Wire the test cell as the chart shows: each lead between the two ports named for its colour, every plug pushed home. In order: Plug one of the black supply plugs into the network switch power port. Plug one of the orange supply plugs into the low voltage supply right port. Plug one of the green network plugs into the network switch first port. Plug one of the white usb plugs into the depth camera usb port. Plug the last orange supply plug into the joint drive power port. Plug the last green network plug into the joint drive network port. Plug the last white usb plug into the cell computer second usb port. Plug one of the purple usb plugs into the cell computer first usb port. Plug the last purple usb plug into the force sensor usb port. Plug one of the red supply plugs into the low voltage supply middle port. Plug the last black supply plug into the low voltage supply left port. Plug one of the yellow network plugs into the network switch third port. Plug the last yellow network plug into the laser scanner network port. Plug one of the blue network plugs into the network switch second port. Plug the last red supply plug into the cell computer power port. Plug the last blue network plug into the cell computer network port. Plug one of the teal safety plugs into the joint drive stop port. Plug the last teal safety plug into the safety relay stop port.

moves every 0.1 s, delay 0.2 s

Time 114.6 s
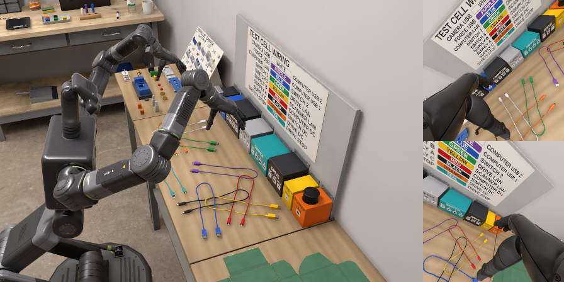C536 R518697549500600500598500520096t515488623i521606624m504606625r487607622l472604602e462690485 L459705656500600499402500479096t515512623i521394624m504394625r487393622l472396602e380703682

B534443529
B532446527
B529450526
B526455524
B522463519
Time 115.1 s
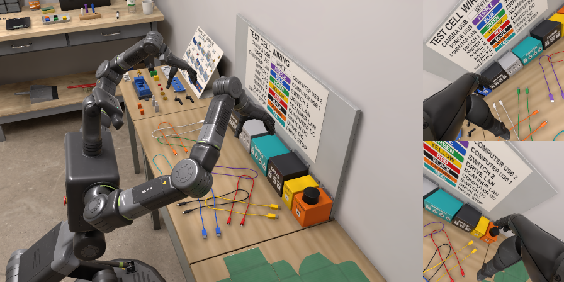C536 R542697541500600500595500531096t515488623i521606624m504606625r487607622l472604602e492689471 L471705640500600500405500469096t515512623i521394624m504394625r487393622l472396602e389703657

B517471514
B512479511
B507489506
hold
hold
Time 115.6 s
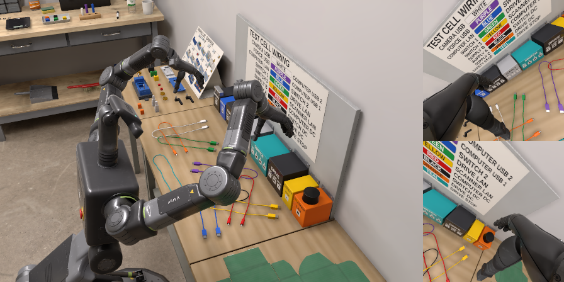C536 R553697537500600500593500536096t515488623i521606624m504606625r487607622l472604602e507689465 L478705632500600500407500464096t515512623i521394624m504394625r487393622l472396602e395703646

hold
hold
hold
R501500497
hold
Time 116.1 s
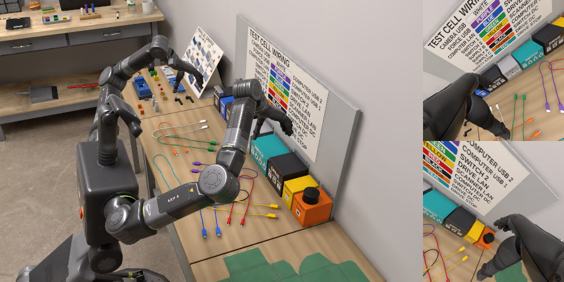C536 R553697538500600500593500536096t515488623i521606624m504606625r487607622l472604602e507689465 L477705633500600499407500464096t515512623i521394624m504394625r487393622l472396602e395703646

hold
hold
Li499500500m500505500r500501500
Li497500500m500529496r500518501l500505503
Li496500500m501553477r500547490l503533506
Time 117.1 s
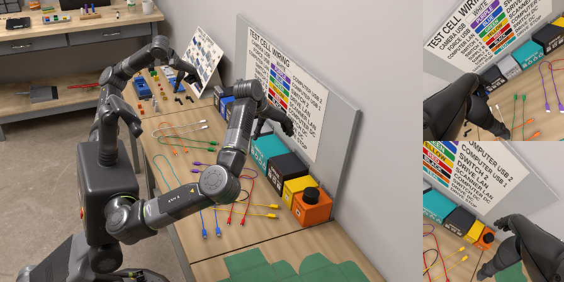C536 R553697538500600500593500536096t515488623i521606624m504606625r487607622l472604602e507689465 L477705633500600499407500464072t515512623i515395624m506456578r490459574l478463572e395703646

Lr500500497l501500496
hold
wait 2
L500503493500503500500t500495502i500510502
L500509486500507500500t500490501i500516500
L500516478499511500500t500489501i500516497
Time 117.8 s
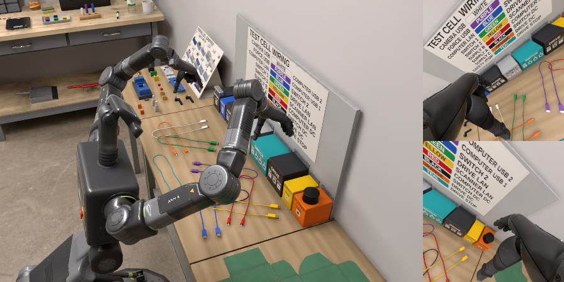C536 R553697538500600500593500536096t515488623i521606624m504606625r487607622l472604602e507689465 L478706633500600499406500465070t515511623i515397624m506457575r490460566l479461560e395703647

L500521472499515500500t500489500i500512490
L500524468499517500500t500490496i501511484
L500525468499518500500t500488489i501511487
L500524468499517500500t500488483i501510492
L500525468498517500500t500491486i501510498
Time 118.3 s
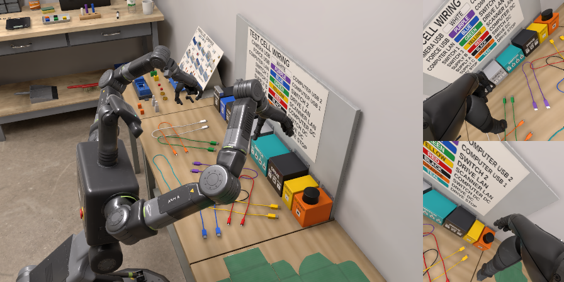C536 R553697538500600500593500536096t515488623i521606624m504606625r487607622l472604602e507689465 L478716620499600498401499489038t516492621i516422610m506457575r490460566l479461560e394708648

L500525468498517500500t501490492i501505500
L500525468498518500500t501489497i500505500e500507502
L500524468499518499500t502489499i501505500e502505501
L500524467499517500500t500500499i501503499m500500499r500500499l500500499e504505502
L500524468499517500500t500495498i502509496m500500497r500500497l500499498e506503501
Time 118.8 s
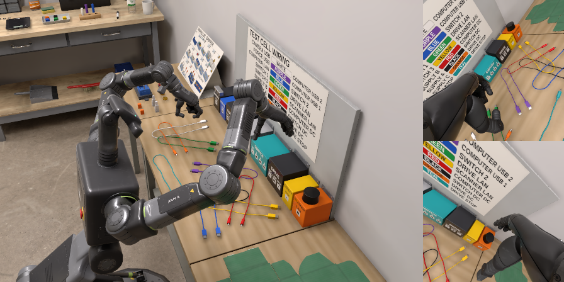C536 R553697538500600500593500536096t515488623i521606624m504606625r487607622l472604602e507689465 L478729605499600497402499519016t517475606i517432608m506457575r490460566l479461560e394712649

L500524468498517500500t500502500i500501500m500499500r500501500l500499500e509502500
L500525468498517500500t500498500m500500501r500500501e513504500
L500525468499518501500t500499501i499498502l500500501e516505501
L500525468499518500500t501493498i501507497m500500499r500499499l500500499e518505500
L500525468499517500500t501499500i500499500m500499500r500499500l500501500e519503499
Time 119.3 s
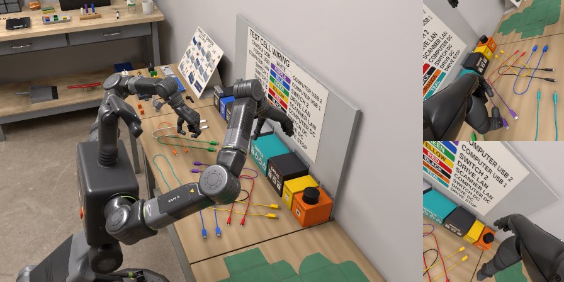C536 R553696538500600500593500536096t515488623i521606624m504606625r487607622l472604602e507689465 L479742589497600495412499547012t517473606i518435607m506457574r490460566l478460560e400713649

L500524468499517500500t500500501m500500501r500500501
L500524468499517501500m500500501r500500501
L500524468499517501500
L501525468499517501500
L501525468499517500500
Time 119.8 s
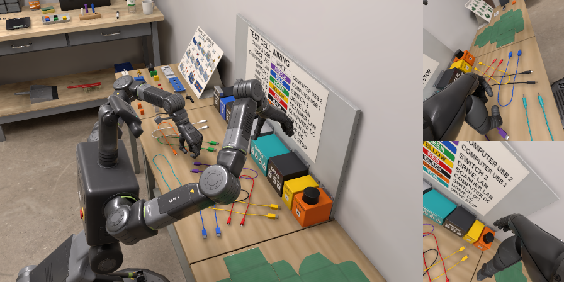C536 R553697538500600500593500536096t515488623i521606624m504606625r487607622l472604602e507689465 L479754574494600495429499571011t517472607i518435607m506456574r490460566l478461560e411715648

L500525468499517500500
L500525468499517501500e533505490
L500525468499518501500
L500525468499518501500
L500524470499517500500
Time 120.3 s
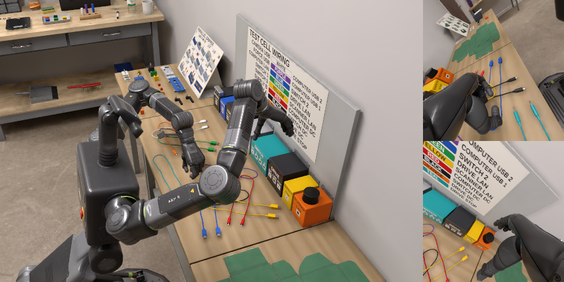C536 R553696538500600500593500536096t515488623i521606624m504606625r487607622l472604602e507689465 L480767559491600496453499589011t517472607i518435607m506456574r490460566l478461560e427718644

L500519475500513500500
L500513482500509500500
L499507490500505500500
L499502496
hold
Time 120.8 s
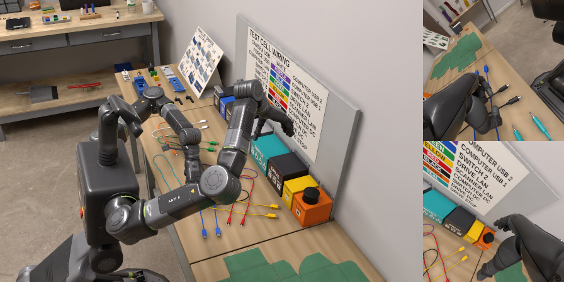C536 R553697537500600500593500536096t515488623i521606624m504606625r487607622l472604602e507689465 L480776548490599498472499596011t517472607i518435607m506456574r490460566l478461560e440723638

hold
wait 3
L498498499
hold
hold
hold
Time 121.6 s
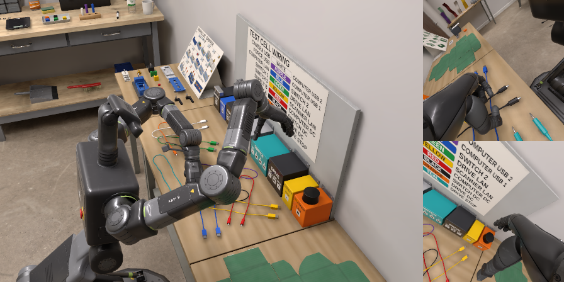C536 R553697537500600500593500536096t515488623i521606624m504606625r487607622l472604602e507689465 L480776548490599497473500596011t517472607i518435607m506456574r490460566l478461560e440723638

L497504499t500497499i500502500
L494510498
L489518498t501490496i501509496m500500498r500500498l501499498
L486523497t500499500i500501500m500500499r500501500l501500500e498509503
L487523497t501493497i501507497m500500498r500500498l501499499e498509503
L490520498t500504502i500498502m500500501r500500501l500500501e500508500
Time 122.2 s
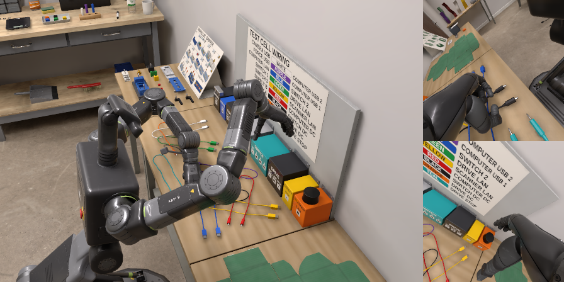C536 R553697537500600500593500536096t515488623i521606624m504606625r487607622l472604602e507689465 L477781547490599498473500596002t518466605i518440606m506456573r490460565l479461559e439726639

L493516498t500499500i500503500r500499500l500500499e499507501
L495513498t499504502i499496502m500500502r500500501l500500501e500507501
L497510499t500502501e500506501
L499508499e501505500
L500505500e500503500
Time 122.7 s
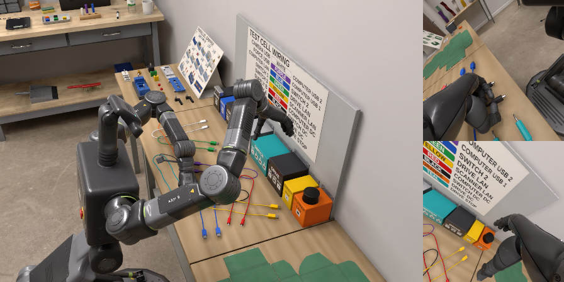C536 R553697537500600500593500536096t515488623i521606624m504606625r487607622l472604602e507690465 L473790546490599498473500596003t517466606i518439607m506457574r490460566l479461559e439729639

R499499499 L499503499e500501501
L499503500i500500501
L499502500500501500500t500501501
hold
hold
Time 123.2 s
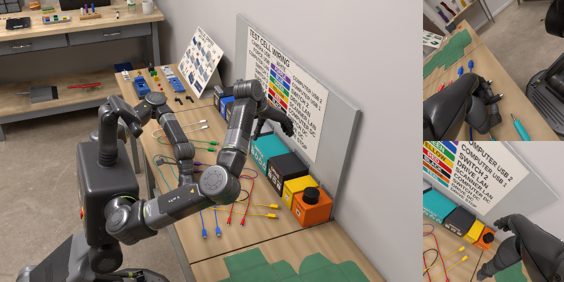C536 R553697537500600500593500536096t515488623i521606624m504606625r487607622l472604602e507689465 L474792546490599497473500596005t518468606i518438607m506457574r490460566l479461560e439730639

hold
Li499499502
L499501500
L499500501t499501502
L500500501t499498501i500502501
Lt500495500i501505500
L500500500
Li500505500
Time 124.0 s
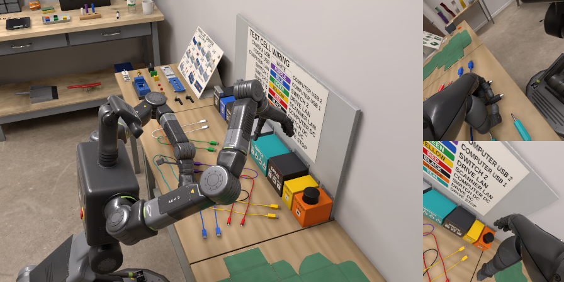C536 R553697537500600500593500536096t515488623i521606624m504606625r487607622l472604602e507689465 L474791546490599497473500596004t517467607i518439608m506457574r490460566l479461560e439730639

L499500500t501494496i501507496m500500499r500500499l500500499
Lt502486491i503514491m500500497r500500497l500500497
Lt503480486i505519485l501500497
L499498500i504519487m500500497r500500497
L499495500i504520487m500500497r500500497l501499498
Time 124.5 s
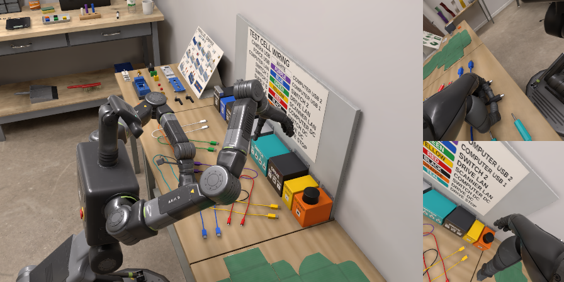C536 R553697537500600500593500536096t515488623i521606624m504606625r487607622l472604602e507689465 L474791546490599497473500596000t518463605i518442607m506457572r490460564l479461558e439730639

L499490499t502482490m500500497l500500498
L499485499i504520487m500500497r500500497l500500498
L499479499m500500497r500500497l500500498
L499474500
L500476499t503482489m500500497r500499497l500499498
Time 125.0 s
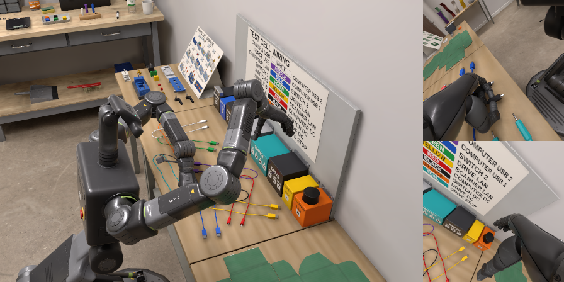C536 R553697537500600500593500536096t515488623i521606624m504606625r487607622l472604602e507689465 L474787546490599497473500596000t517462605i519442607m506456568r490460560l479460555e439727640

L499482499
L499490499
Lm500499498r499499499l500499499
hold
hold
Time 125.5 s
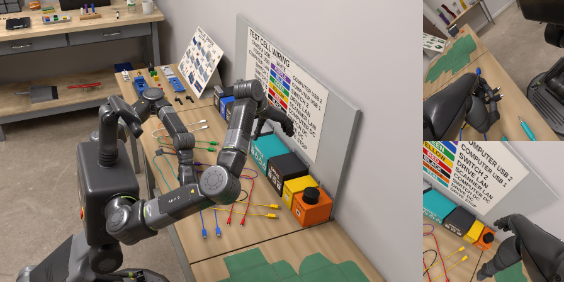C536 R553697537500600500593500536096t515488623i521606624m504606625r487607622l472604602e507689465 L474779546490599497473500596000t517462604i519442607m506456564r490459557l479459552e438724640

Li505520486m500499499r500498499
hold
hold
hold
hold
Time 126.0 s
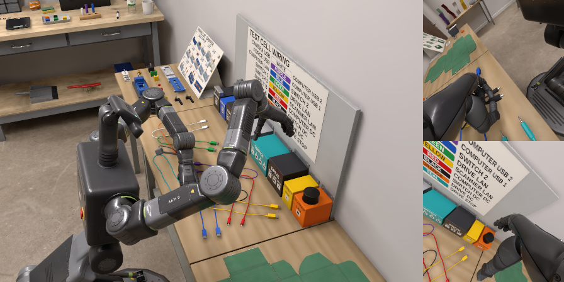C536 R553697537500600500593500536096t515488623i521606624m504606625r487607622l472604602e507689465 L474779546490599497473500596000t517462604i518442607m506455562r490457556l478458551e438724640

hold
L502499502500496500500
L504499505500492500500e494495503
L507498510500486500500
L509498512500482501500
L511498514499479501500
L511499514499479500500t504482490i505520485l500500499
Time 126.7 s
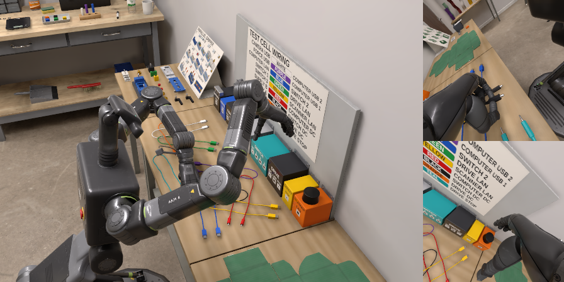C536 R553697537500600500593500536096t515488623i521606624m504606625r487607622l472604602e507689465 L476779549490599496461500592000t517462604i518442607m506455562r490457556l478458551e434722642

L511498514500479500500
L511498514500479500500
L511498514500479501500e491495503
L511499514500479501500e492495503
L511498514500479500500
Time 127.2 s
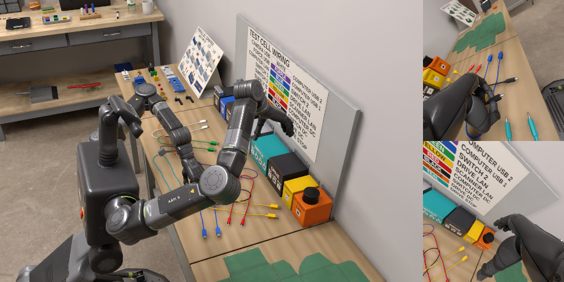C536 R553697537500600500593500536096t515488623i521606624m504606625r487607622l472604602e507689465 L482779556491599491431500572000t518463605i518443607m506455562r490457556l478458551e428721644

L510499514500479500500
L510499514499479500500
L511499513499479500500
L511498514500479500500
L511498514500479500500
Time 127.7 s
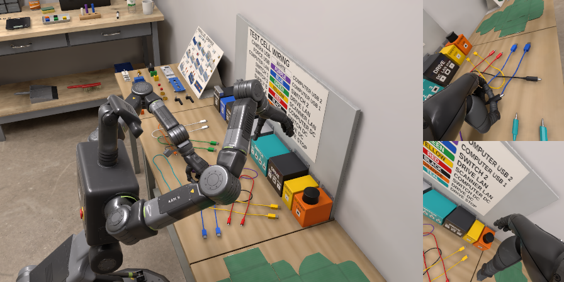C536 R553697537500600500593500536096t515488623i521606624m504606625r487607622l472604602e507689465 L487778563494599488410500543000t518463605i518443607m506455562r490457556l478458551e425721646

L510498514500479500500e501499500
L510498513499479500500e503497498
L511498513499479500500
L511498513500479500500
L510499514500479500500
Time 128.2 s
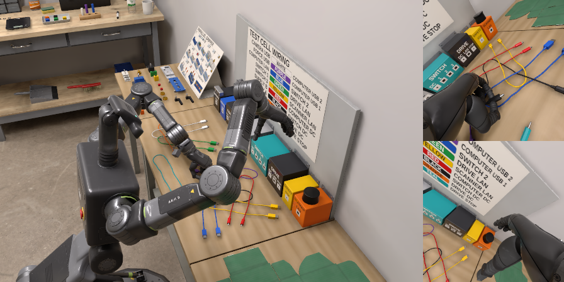C536 R553697537500600500593500536096t515488623i521606624m504606625r487607622l472604602e507689465 L493778570498599485400500509000t518463605i518443607m506455562r490457556l478458551e425721645

L511499513500479500500
L511499513499479500500
L511498513500480500500
L510498514500479499500
L510498513500479499500e512496494
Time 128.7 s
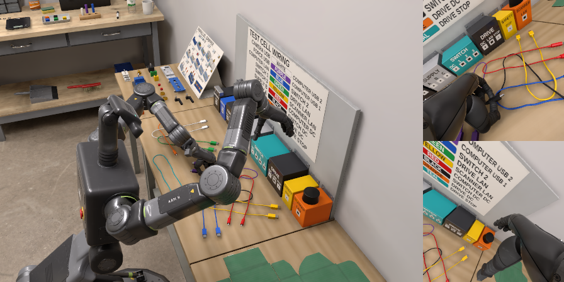C536 R553697537500600500593500536096t515488623i521606624m504606625r487607622l472604602e507689465 L499778577504599484404499473000t518463605i518443607m506455562r490457556l478458551e429721644

L510499513499479500500t503482491i505520485
L511498514500479500500
L511498514500479500500
L511498513500479499500
L510499513500479499500
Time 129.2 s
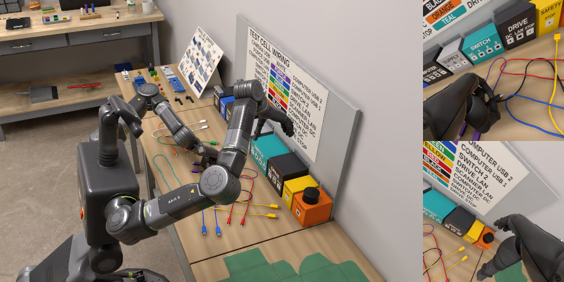C536 R553697537500600500593500536096t515488623i521606624m504606625r487607622l472604602e507689465 L505778585510598485419499441000t518463605i519443607m506455562r490457556l478458551e435720641

L510499513500479499500e515498490
L510498513500479500500
L511498513500479499500
L510499513500479499500
L511499514500479499500
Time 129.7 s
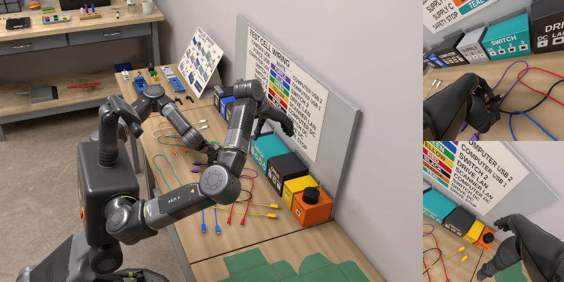C536 R553697537500600500593500536096t515488623i521606624m504606625r487607622l472604602e507689465 L510777592515598489446499416000t518463605i519443607m506455562r490457556l478458551e442720637

L511498513500479499500
L511497513500479499500e514499489
L510498513500479499500e514499489
L510498513500479499500e514499488
L511498513500479499500
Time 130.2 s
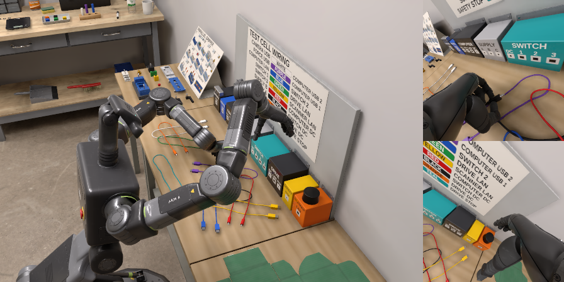C536 R553697537500600500593500536096t515488623i521606624m504606625r487607622l472604602e507689465 L516777599520598495479499402000t518463605i519443607m506455562r490457556l478458551e448721632

L511497513500480499500
L510499513500480499500e514501487
L510499513500479499500e514493485
L511498513501479499500e514492484
L511498512501480499500e514493483
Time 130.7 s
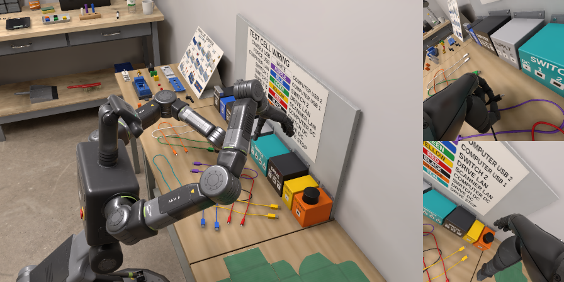C536 R553697537500600500593500536096t515488623i521606624m504606625r487607622l472604602e507689465 L522777606521598502514499401000t518463605i519443607m506455562r490457556l478458551e454720626

L508498510501484500500e511495486
L506498508500488499500e508494489
Le505498494
L501498501500498500500
L499498500
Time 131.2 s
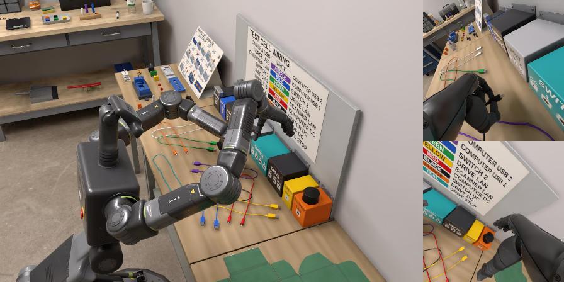C536 R553697537500600500593500536096t515488623i521606624m504606625r487607622l472604602e507689465 L526777611521597508541499409000t518463605i519443607m506455562r490457556l478458551e459717620

L499499500500500500500
hold
hold
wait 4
L503500501
L507502503
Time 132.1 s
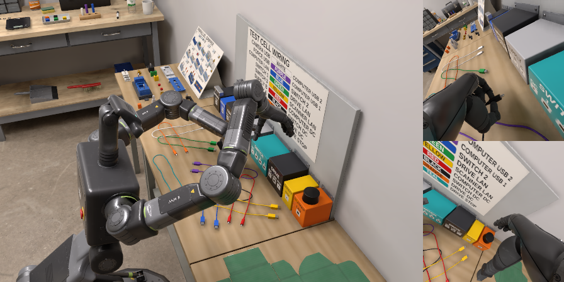C536 R553697537500600500593500536096t515488623i521606624m504606625r487607622l472604602e507689465 L526777611521598508542499409000t518463605i519443607m506455562r490457556l478458551e459718620

L514505505
L519508507
L521509508
L521509508
L517506506
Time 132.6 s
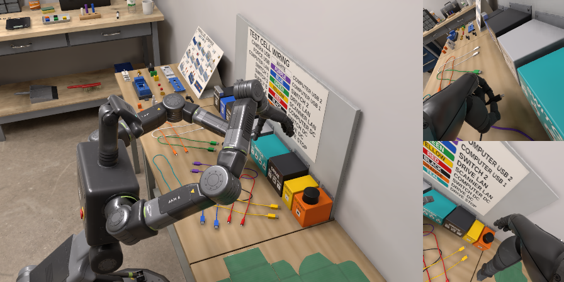C536 R553697537500600500593500536096t515488623i521606624m504606625r487607622l472604602e507689465 L534780614520598508542499409000t518463605i519443607m506455562r490457556l478458551e463721616

L511504504
L505501502
hold
L499499500500500499500
hold
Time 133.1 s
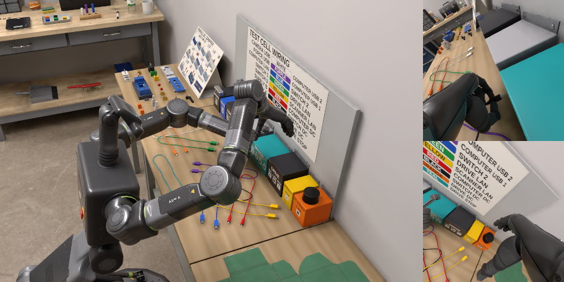C536 R553697537500600500593500536096t515488623i521606624m504606625r487607622l472604602e507689465 L539782616520598508542499409000t518463605i519443607m506455562r490457556l478458551e466723612

hold
L501499500500501502500
L502500501499502504500
L504500502498503505500
L505500503498503505500
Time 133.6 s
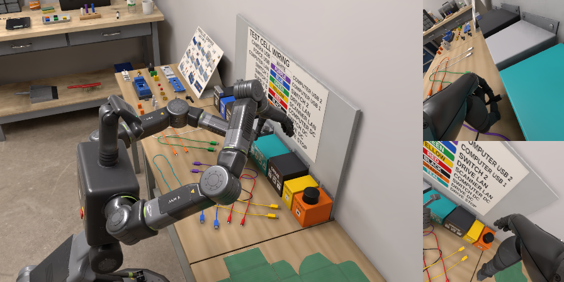C536 R553697537500600500593500536096t515488623i521606624m504606625r487607622l472604602e507689465 L540783616518598508541499409000t518463606i519443607m506455562r490457556l478458551e467723611

L505499503499502504500
L504499502
L503499501
L502499501
hold
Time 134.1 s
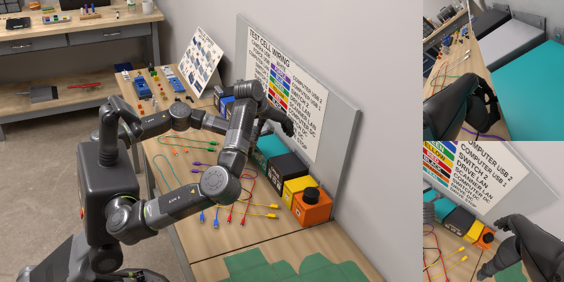C536 R553697537500600500593500536096t515488623i521606624m504606625r487607622l472604602e507689465 L542783617513599505538500408000t517463605i519443607m506455562r490457556l478458551e469725608

hold
hold
hold
hold
hold
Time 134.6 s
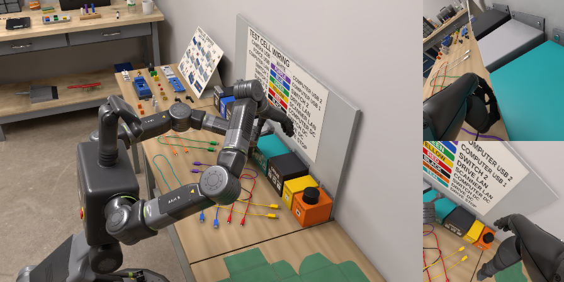C536 R553697537500600500593500536096t515488623i521606624m504606625r487607622l472604602e507689465 L542783617513599505538500408000t517463605i519443607m506455562r490457556l478458551e469725607

L502498501500499500500
L503498501500498500500
L506498501500497500500
L507498502500496500500
L508499502
L507499502
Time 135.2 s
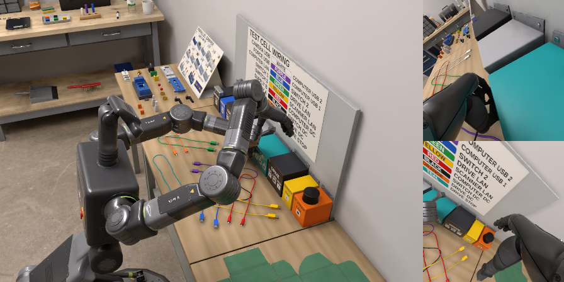C536 R553696537500600500593500536096t515488623i521606624m504606625r487607622l472604602e507689465 L543783618512599506542500409000t515463605i519443607m506455562r490457556l478458551e471726604

L506499502
L504498503
hold
hold
Lt508481489
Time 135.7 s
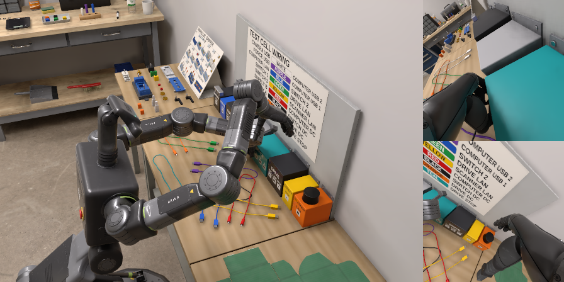C536 R553696537500600500593500536096t515488623i521606624m504606625r487607622l472604602e507689465 L544783618512599506543500410000t514463605i519443607m506455562r490457556l478458551e472727601

hold
Lt506480487i504519487
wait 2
L501498501
L499498501
L497499500
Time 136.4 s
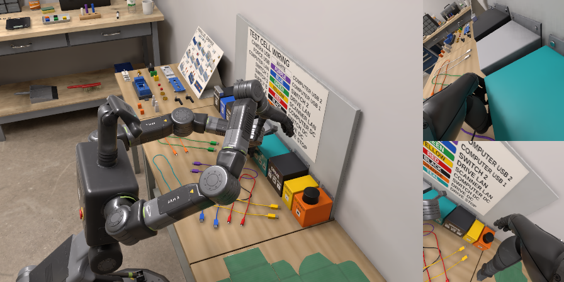C536 R553697537500600500593500536096t515488623i521606624m504606625r487607622l472604602e507689465 L545783618513599506543500410000t513462605i519443607m506455562r490457556l478458551e472727601

L495499499
L495499498500500500500
hold
hold
L496498499
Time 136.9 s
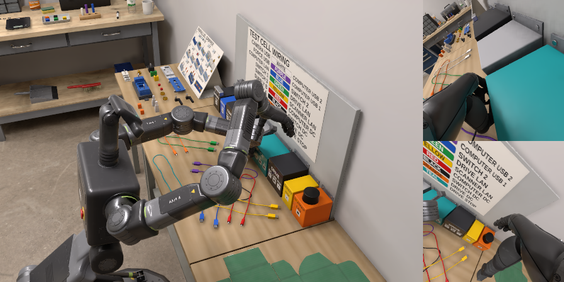C536 R553697537500600500593500536096t515488623i521606624m504606625r487607622l472604602e507689465 L544783618513599506543500410000t515463605i519443607m506455562r490457556l478458551e471726604

hold
hold
hold
L498499500
L500499500
L501499501
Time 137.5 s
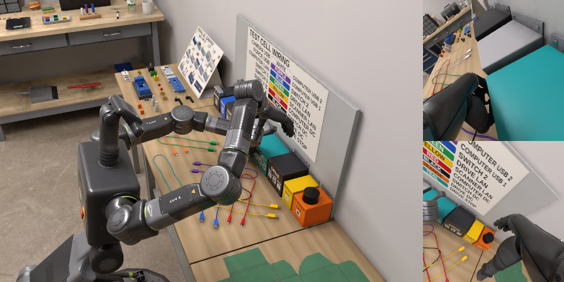C536 R553697537500600500593500536096t515488623i521606624m504606625r487607622l472604602e507689465 L544783618513599506543500410000t516463605i519443607m506455562r490457556l478458551e471726604

L502499501t504485491i503515490
Lt502495497i501506497
L501499501t501501500i501500500
Lt501501500i500499500
Lt501501501i500498500
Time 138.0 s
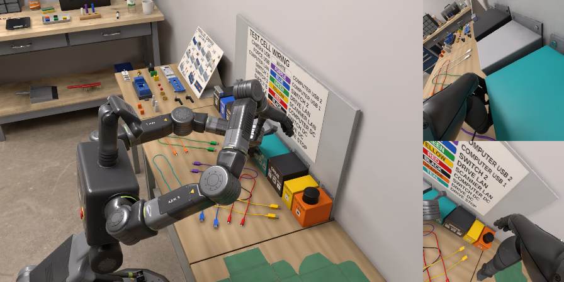C536 R553696537500600500593500536096t515488623i521606624m504606625r487607622l472604602e507689465 L544783618513599506543500410000t514464605i519443607m506455562r490457556l478458551e471726602

Lt501502501i500498499
Lt501505501i500496499m500501502r500501501l500501501
Lt502506501i499495500m500501505r500501502l501503503
Lt502504500i499497501m500501506r500502506l500501504
Lt502501500m500500506r500501504l501501503
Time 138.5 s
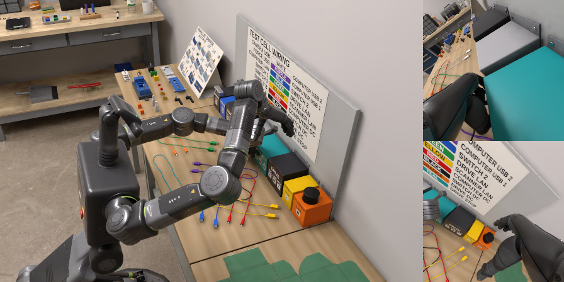C536 R553697537500600500593500536096t515488623i521606624m504606625r487607622l472604602e507689465 L545783618513599506543500410006t515468606i519438607m506455563r490457556l478459551e472727602

L498498500m500500506r500501506l501500505
L497495499m500500505r500501505
L494490498l500500504e498491504
L488485496500500499500m500500502l500500502
L480481494r500500501
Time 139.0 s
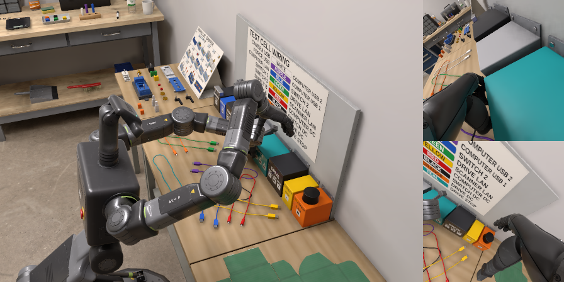C536 R553697537500600500593500536096t515488623i521606624m504606625r487607622l472604602e507689465 L545782618513599506543500410009t517470606i518436608m506456573r490460564l479461558e471725603

L470480489500500498500
L461480486501500497500e478482532
L456482484502500497500e475473528
L456483484501500497500e477465519
L463486487e483468510
